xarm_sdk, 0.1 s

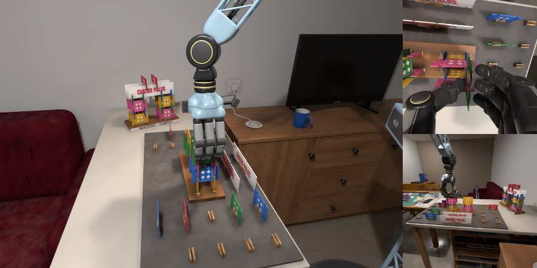R 668 126 184, -8 10 -99, -55 82 13, 15, tips 0 -20 176, 30 18 178, 0 18 178, -30 18 178. Base. Camera 471 686 552, 31 -82 -47, -93 -36 2
arm.set_servo_cartesian([668.0, 126.2, 183.8, 172.6, -0.6, -146.1])
arm.set_gripper_position(85)
arm.move_thumb(0.0, -20.4, 175.8)
arm.move_index(30.3, 18.1, 178.4)
arm.move_middle(0.0, 18.1, 178.2)
arm.move_ring(-30.3, 17.8, 178.0)
base.move(0.0, 0.0, 0.0)

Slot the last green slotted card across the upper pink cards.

arm.set_servo_cartesian([668.1, 126.3, 190.1, 172.6, -0.6, -146.1])
arm.set_gripper_position(89)
arm.move_index(30.3, 17.7, 178.4)
arm.move_middle(0.0, 18.4, 178.2)
arm.move_ring(-30.3, 18.2, 178.0)
